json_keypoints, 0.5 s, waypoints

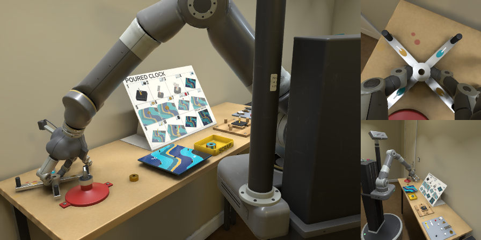R 314 628 886, 30 40 -87, 81 -59 0, 30, tips 0 -27 175, 30 126 155, 0 27 178, -30 123 159. Base. Camera -596 473 1315, 92 -24 -30, -26 -97 -2
{"arm": {"points": [278.5, 579.6, 990.0, 293.8, 642.7, 886.1, 334.3, 613.5, 886.2], "thumb": [0.0, -26.7, 175.4], "index": [30.3, 126.3, 155.5], "middle": [0.0, 26.5, 177.7], "ring": [-30.3, 122.7, 158.8]}, "base": [0.0, 0.0, 0.000]}

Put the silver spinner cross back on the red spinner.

{"arm": {"points": [268.7, 561.4, 1064.0, 283.2, 621.6, 959.6, 314.3, 603.2, 959.6], "thumb": [0.0, -10.5, 169.8], "index": [30.3, 125.9, 155.8], "middle": [0.0, -1.4, 166.7], "ring": [-30.3, 126.1, 155.5]}}
